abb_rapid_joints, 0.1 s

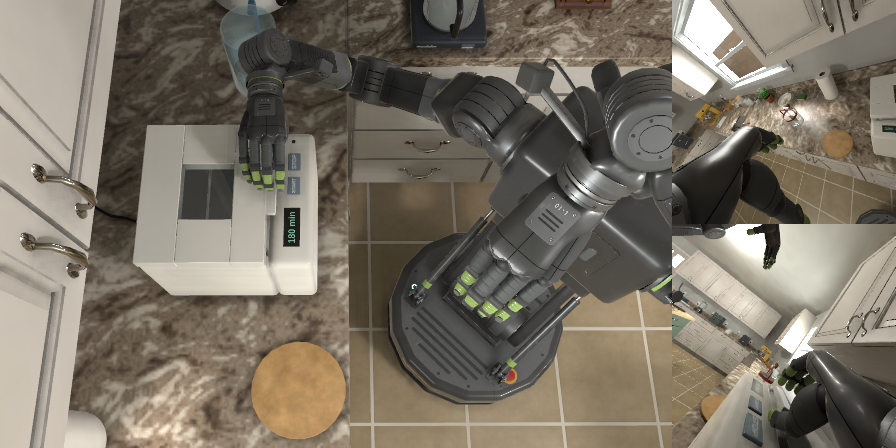R joints -5 49 53 109 122 -78 -41, 337 -407 1171, 52 56 -65, 44 47 76, 34, tips 16 22 125, 21 70 125, 4 70 125, -12 70 122, -28 73 109. L joints 152 2 -74 61 105 -115 66, 296 -49 1485, 0 0 -100, -100 0 0, 96, tips 15 12 123, 21 -106 124, 4 -106 125, -13 -107 122, -28 -104 102. Torso joints 330. Camera 562 -39 2166, -23 -23 -95, -71 71 0
T_ROB_R: MoveAbsJ [-4.8,48.9,53.3,109.4,122.0,-77.8,-40.5], vmax, fine, tool0;
T_ROB_R: g_MoveTo 33.5;
T_ROB_R: Set_thumb [16.1,21.7,124.5];
T_ROB_R: Set_index [21.0,70.0,125.2];
T_ROB_R: Set_middle [4.1,70.4,125.0];
T_ROB_R: Set_ring [-12.4,70.3,121.8];
T_ROB_R: Set_little [-27.5,72.7,109.1];
T_ROB_L: MoveAbsJ [151.7,1.5,-74.5,61.4,104.6,-114.6,66.4], vmax, fine, tool0;
T_ROB_L: g_MoveTo 96.0;
T_ROB_L: Set_thumb [15.0,12.0,123.1];
T_ROB_L: Set_index [21.1,-105.6,124.2];
T_ROB_L: Set_middle [4.0,-106.2,125.3];
T_ROB_L: Set_ring [-12.6,-106.9,121.5];
T_ROB_L: Set_little [-28.2,-104.4,102.2];
Set_torso [329.8];

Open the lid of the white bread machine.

T_ROB_R: MoveAbsJ [-4.5,48.9,52.5,109.5,121.7,-77.2,-40.7], vmax, fine, tool0;
T_ROB_R: g_MoveTo 30.6;
T_ROB_R: Set_thumb [15.0,24.7,124.5];
T_ROB_R: Set_index [21.0,70.0,125.0];
T_ROB_R: Set_middle [4.1,70.3,125.5];
T_ROB_R: Set_little [-27.5,72.6,109.1];
T_ROB_L: MoveAbsJ [151.6,1.7,-74.5,61.4,104.6,-114.5,66.3], vmax, fine, tool0;
